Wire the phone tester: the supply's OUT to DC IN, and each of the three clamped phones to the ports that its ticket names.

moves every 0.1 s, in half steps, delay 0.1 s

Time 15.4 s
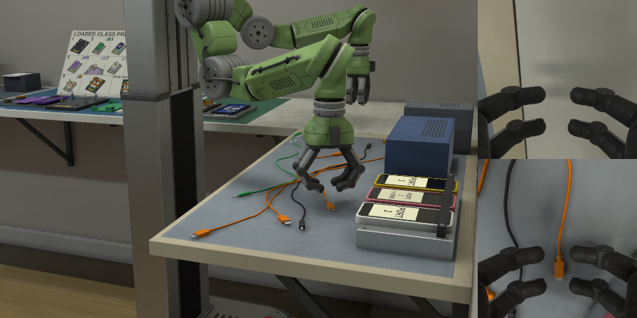C515 R539587531500600500600500509022t518481631i518519631m482519631r482481631e489537589 L587576705500600500537500593022t518519631i518481631m482481631r482519631e510520701

hold
R498498501500500500500
hold
R498498501
R497502499
R499516498
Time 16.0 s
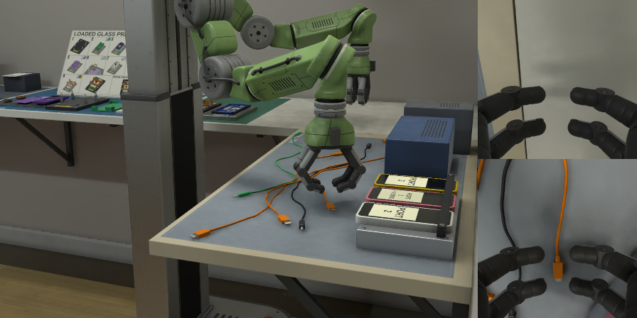C515 R539587531500600500600500509022t518481631i518519631m482519631r482481631e489537589 L587576705500600500537500593022t518519631i518481631m482481631r482519631e511520701

R501530497
R501534497
R499528498
R498522501
R498516501
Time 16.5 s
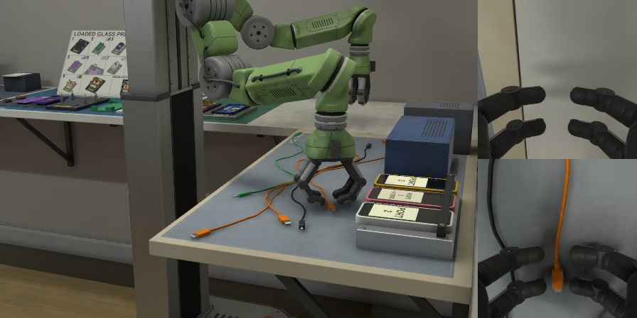C515 R539594530500600500600500509022t518481631i518519631m482519631r482481631e489538589 L587576705500600500537500593022t518519631i518481631m482481631r482519631e511520701

R498508501
hold
L500500500
hold
hold
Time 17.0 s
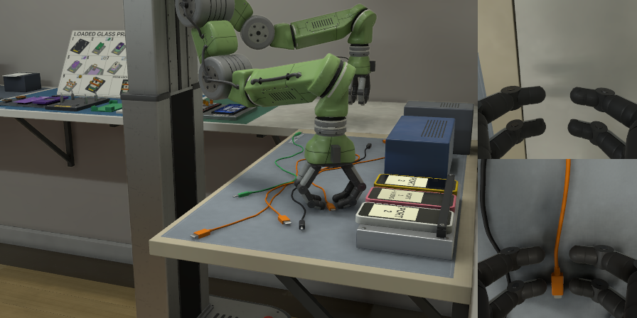C515 R539595530500600500600500509022t518481630i518519630m482519630r482481630e489538589 L587576706500600500537500593022t518519631i518481631m482481631r482519631e511520701

R497502502
Rt500503500i500497500m500497500r500503500
Rt500505500i500495500m500495500r500505500
hold
Ri500496500m500495500r500504500
Rt500502501i500496501m500496501r500504501
Rt500502501i500496501m500496501r500504501
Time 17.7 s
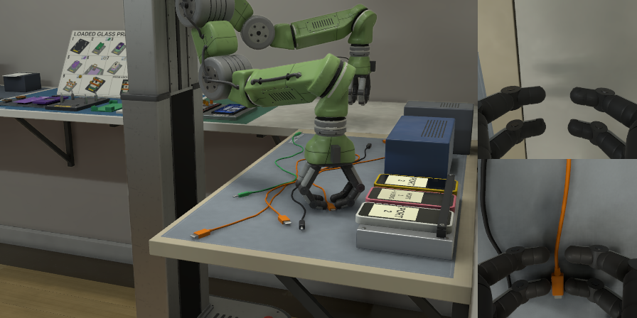C515 R539595530500600500600500509012t518486630i518514630m482514630r482486630e489538589 L587576706500600500537500593022t518519631i518481631m482481631r482519631e511520701

Rt500503500i500496500m500500501r500500501
Rt500504500i500495500m500501500r500499500
Rt500504500i500495500
Rt500504500i500495500
Rt500504500i500495500
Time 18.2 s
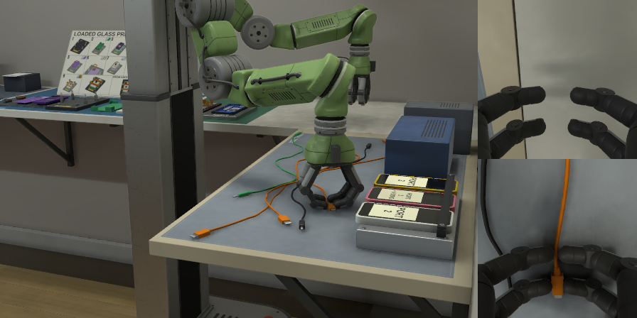C515 R539595530500600500600500509000t518492630i518507630m482513631r482486631e489538589 L588576706500600500537500593022t518519631i518481631m482481631r482519631e511520701

Rt500504500i500495500
Rt500504500i500495500
Rt500503498i500495497m500495498r500505498
Rt500509493i500486490m500485492r500515492
Rt500514489i500478483m500478486r500522486
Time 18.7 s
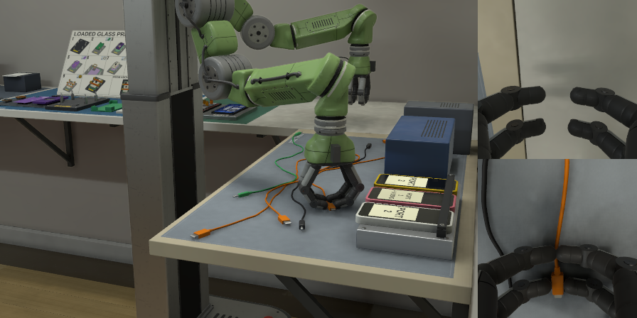C515 R539595530500600500600500509000t518492631i518507631m482513630r482487630e489538589 L587576706500600500537500593022t518519631i518481631m482481631r482519631e511520701

R497498502t500515488i500477482m500478485r500522485
R497480502t500515489
R496460498500496500500
R491442487500482500500
R482438471500466500500
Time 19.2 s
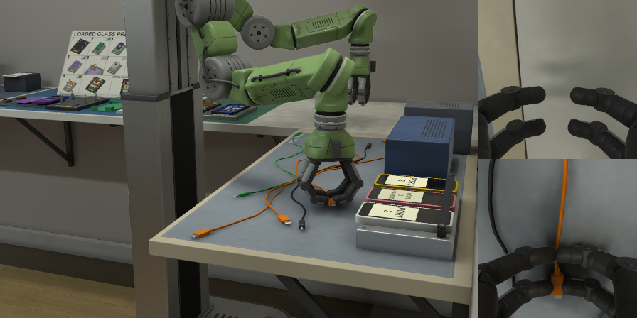C515 R538590530500600500599500511000t518493630i518506631m482512630r482488630e489537588 L588576705500600500537500593022t518519631i518481631m482481631r482519631e511520701

R473456450500448500500
R465480439500434500500
R461494432501426502500
R461494429500424500500
R463494431500426500500
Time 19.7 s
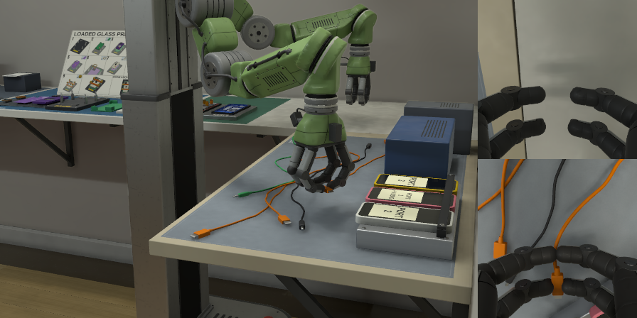C515 R531582516500600501580500560000t518493630i518506631m482512630r482488630e490533578 L588576705500600500537500593022t518519631i518481631m482481631r482519631e511520701

R468496432498428501500
R495508436498438501500
R521518442497452499500
R538518460497474499500
R537512477
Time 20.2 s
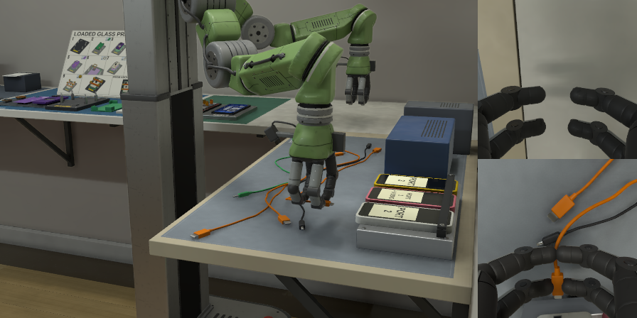C515 R530585498500600501538499593000t518493630i518506631m482512630r482488630e494526566 L587576705500600500537500593022t518519631i518481631m482481631r482519631e511520701

R524506493
hold
hold
hold
hold
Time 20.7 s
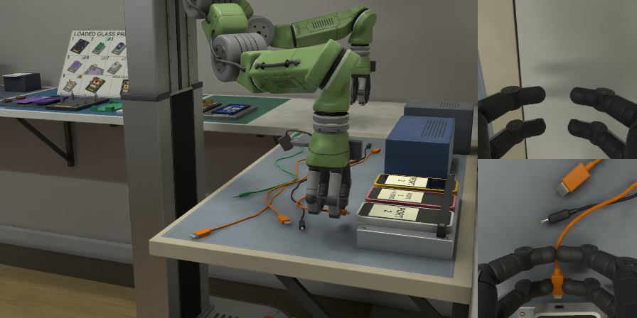C515 R533586497500600500537500593000t518493630i518506631m482512630r482488630e496524565 L587576705500600500537500593022t518519631i518481631m482481631r482519631e511520701

hold
R501498502
R501498502
hold
hold
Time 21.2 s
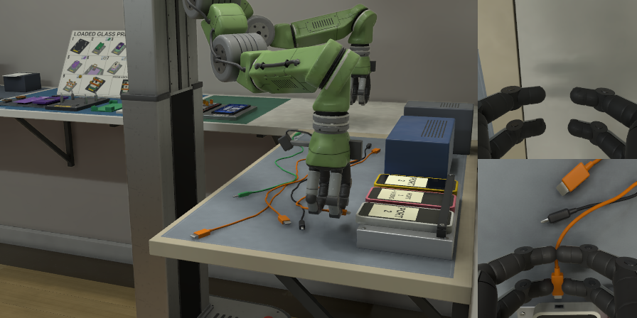C515 R534586497500600500537500593000t518493630i518506631m482512630r482488630e496524565 L588576705500600500537500593022t518519631i518481631m482481631r482519631e511520701

R506494501
R512494499
R513496498
R511500498
R511500498
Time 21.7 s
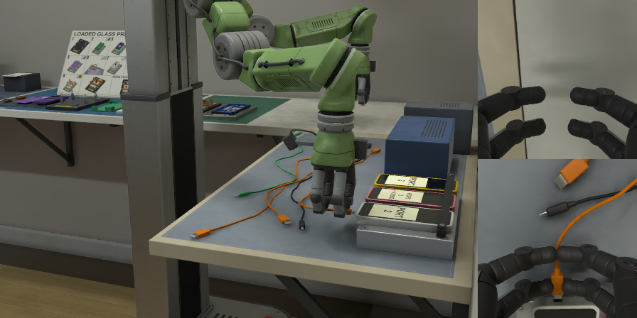C515 R536586496500600500538500593000t518493630i518506631m482512630r482488630e498523563 L588576705500600500537500593022t518519631i518481631m482481631r482519631e511520701

R509502499
hold
hold
hold
R511498498
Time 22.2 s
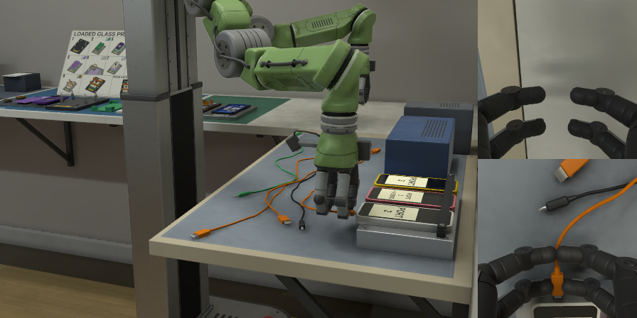C515 R537586496500600500538500593000t518493630i518506631m482512630r482488630e498522563 L587576705500600500537500593022t518519631i518481631m482481631r482519631e511520701

R517496493
R522494493
R525494490
R523494491
hold
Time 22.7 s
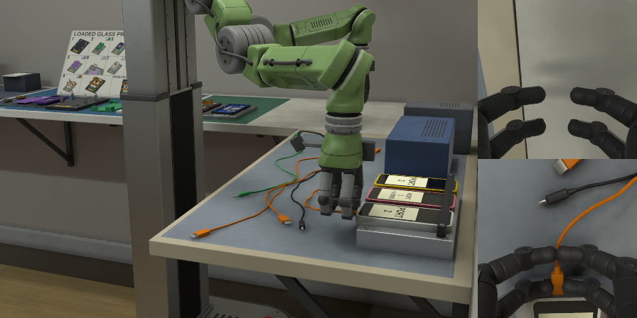C515 R538586495500600500538500593000t518493631i518506631m482512630r482488630e500520561 L587576706500600500538500593022t518519631i518481631m482481631r482519631e511520701

R511496495
R506496498
R500496500
R497496502
hold
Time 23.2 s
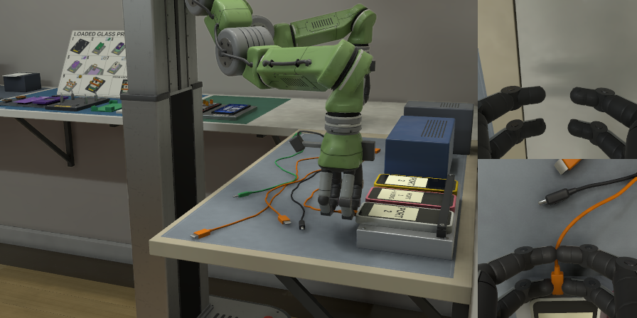C515 R538586495500600500538500593000t518493631i518506631m482511630r482488630e499521562 L587576705500600500537500593022t518519631i518481631m482481631r482519631e511520701

hold
hold
Rt500513490i500479485m500480487r500520487 L503500476t500502500i500498500m500498500r500502500
R501498502t500504496i500491493m500490494r500510494 L510502447
Rt500493499i500506498m500502499r500499499 L508504417
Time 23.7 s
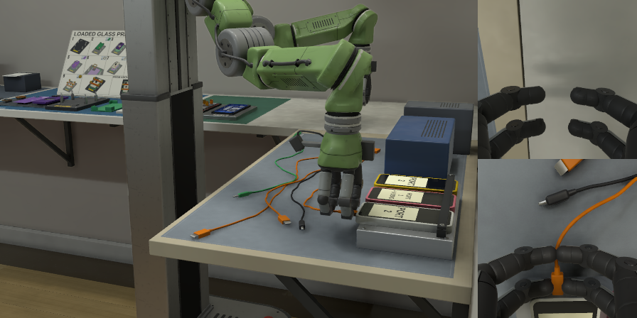C515 R538586495500600500538500593000t518493631i518506631m482512630r482488630e499521562 L588576700500600500537500593025t518520631i518480631m482480631r482520631e512520701

R501498502t500490500i500511500m500506501r500494501 L503506398
Rt500489501i500513501m500507501r500493501 L494506388
R499494503t500494501i500509502m500506501r500494501 L488504387
R493478505m500502500r500498500 L481506387
R481460508i500501500 L479506391
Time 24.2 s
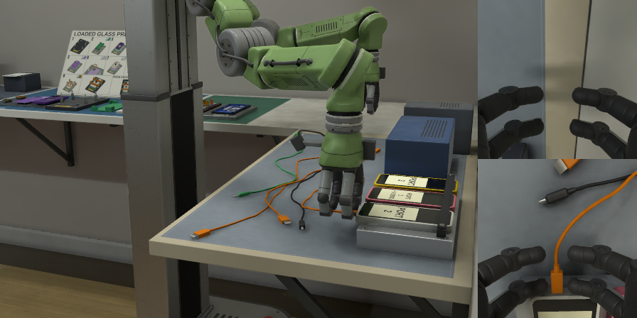C515 R538584495500600500537500593020t518482631i518518631m482518631r482481631e499522562 L587578672500600501537499593026t518521631i518479631m482479631r482521631e515523699

R452460518502502499500t500501500r500501500 L477504392
R423472529502508499500i500499500 L477504392
R404482529501526502500 L480504393
R399486523501546502500 L483506393
R406490511501564502500 L485510396
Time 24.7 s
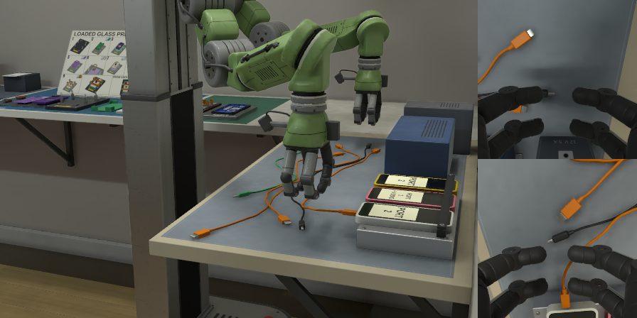C515 R517577501501600500557500582019t518483631i518517631m482518630r482482631e489529570 L581580641500600501537499593026t518521631i518479631m482479631r482521631e522524691

R413494504503574501500 L488516404
R418494500501576502500 L498526433
R423494501501572502500 L507530464
R438494501501558502500 L507522488
R455494502500542500500
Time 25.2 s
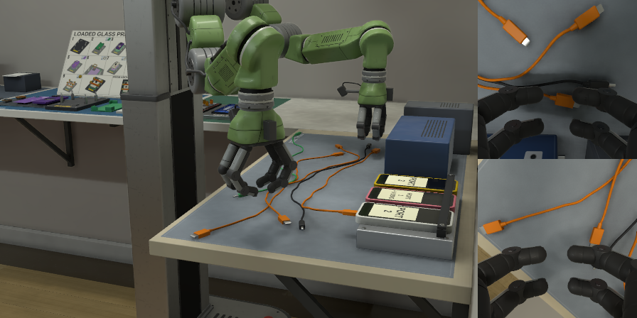C515 R499576500500600500594499535019t518483631i518517631m482518630r482482631e481532573 L582586628500600501537499593026t518521631i518479631m482479631r482521631e527525683

R475496503500522500500
hold
hold
hold
hold
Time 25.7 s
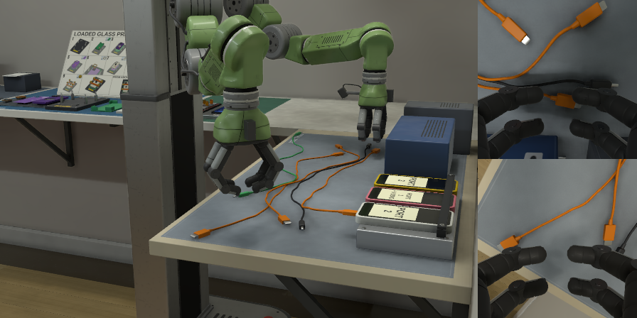C515 R497576500500600501596499529019t518483631i518517631m482518630r482482631e480532573 L582586628500600500537500593026t518521631i518479631m482479631r482521631e527526683

hold
L501500504
hold
hold
hold
L507518500
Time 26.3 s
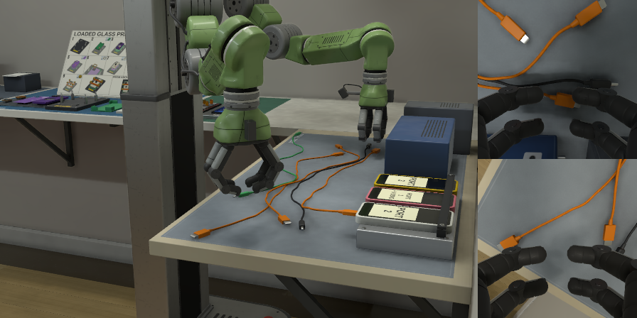C515 R497576500500600501596499530019t518483631i518517631m482518630r482482631e480532573 L582586628500600500537500593026t518521631i518479631m482479631r482521631e527526683

L515538497
L515544497
L506534501
L484522509
L469508514t500502500i500498500m500498500r500502500
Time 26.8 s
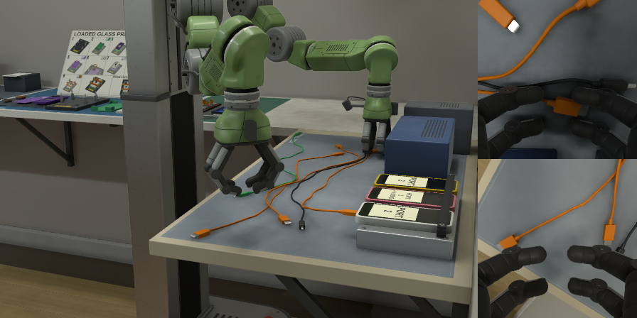C515 R497576500500600501596500530019t518483631i518517631m482518630r482482631e480532573 L583595628500600500537500593026t518521631i518479631m482479631r482521631e528528682

L465490517t500506500i500495500m500495500r500505500
L473476514500496500500t500507500i500493500
L486470505500478500500t500504500i500495500
L493476500500456500500t500501500i500498500
L496484498500440500500t500499500
